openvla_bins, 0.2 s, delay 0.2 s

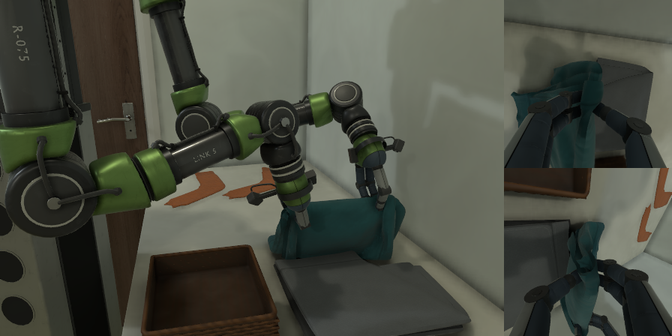R 91 94 785, 16 53 83, -35 -76 55, 3, tips 0 -10 142, 12 10 144, -12 10 145. L 272 78 817, 21 96 16, 16 13 -98, 3, tips 0 9 142, 12 -11 145, -12 -10 145. Base. Camera 469, -3 -96 -28

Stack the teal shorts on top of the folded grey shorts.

130 134 117 127 127 130 1 128 128 128 128 128 128 128 128 128 130 134 116 133 126 129 0 128 128 128 128 128 128 128 128 128 128 128 128
